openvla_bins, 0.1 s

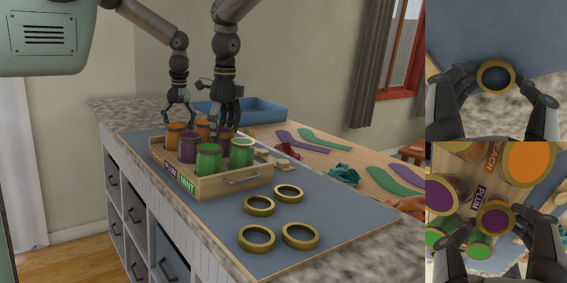R 27 -35 924, -3 94 33, 49 -28 83, 69, tips 0 -45 145, 23 35 147, 0 42 146, -23 35 147. L -134 -72 1280, -4 94 33, -99 0 -13, 74, tips 0 45 145, 23 -46 147, 0 -47 147, -23 -45 146. Camera 399, 4 -94 -34

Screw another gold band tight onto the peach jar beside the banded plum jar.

128 125 127 128 125 127 140 128 128 128 128 129 128 128 128 128 128 129 128 128 128 128 128 128 128 118 128 128 128 128 131 128 128 131 128 128 131 128
